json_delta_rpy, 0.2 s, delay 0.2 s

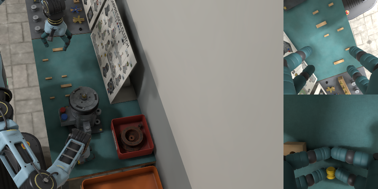R 327 -286 -2, 0 11 -99, 100 -4 0, 0, tips 19 -6 108, 19 7 108, -19 14 109, -19 -13 109. L 355 136 251, 0 0 -100, -87 49 0, 58, tips 19 37 131, 19 -37 131, -19 -36 132, -19 37 131. Base. Camera 135 -960 1553, 30 48 -82, 93 -35 13

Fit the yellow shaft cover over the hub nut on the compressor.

{"right": {"position": {"x": -0.1, "y": 0.1, "z": 11.7}, "index": {"index_x": 0.0, "index_y": 1.6, "index_z": 0.5}, "middle": {"middle_x": 0.0, "middle_y": 1.4, "middle_z": 0.3}}}
